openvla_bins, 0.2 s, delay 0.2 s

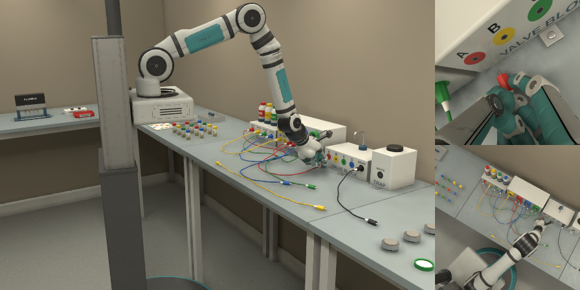R 414 78 1714, 58 64 50, -65 74 -17, 19, tips 0 29 93, 13 -3 149, -5 -9 131, 6 -12 112, -13 -3 149. Base. Camera 578, -3 -96 -27

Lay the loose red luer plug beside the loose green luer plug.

128 127 128 128 128 128 39 128 128 128 128 128 128 128 128 128 128 128 128 128 128 128 128 128 128
